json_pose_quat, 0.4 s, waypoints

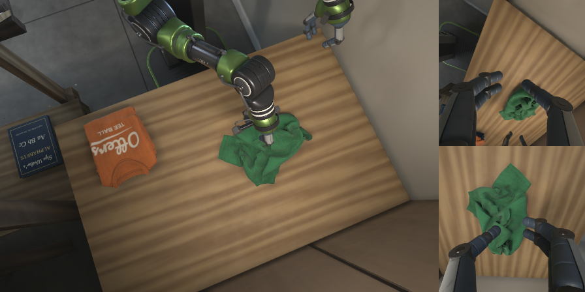R 615 -7 167, 1 0 -100, -100 -7 -1, 36, tips 0 -27 145, 12 26 146, -12 26 146. L 463 264 237, 5 0 -100, 94 35 5, 32, tips 0 25 146, 12 -24 147, -12 -24 146. Base. Camera 754 -197 973, -18 8 -98, 44 90 0
{"right": {"position": [0.615, -0.007, 0.167], "rotation": [0.003, -0.732, 0.681, -0.002], "gripper": 0.036, "thumb": [0.000, -0.027, 0.145], "index": [0.012, 0.026, 0.146], "middle": [-0.012, 0.026, 0.146]}, "left": {"position": [0.463, 0.264, 0.237], "rotation": [0.021, 0.570, 0.821, 0.015], "gripper": 0.032, "thumb": [0.000, 0.025, 0.146], "index": [0.012, -0.024, 0.147], "middle": [-0.012, -0.024, 0.146]}, "base": [0.000, 0.000, 0.000]}

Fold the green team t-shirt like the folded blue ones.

{"right": {"position": [0.594, -0.104, 0.135], "rotation": [0.000, -0.732, 0.681, -0.001], "gripper": 0.037, "middle": [-0.012, 0.026, 0.147]}, "left": {"thumb": [0.000, 0.026, 0.146], "middle": [-0.012, -0.024, 0.147]}}
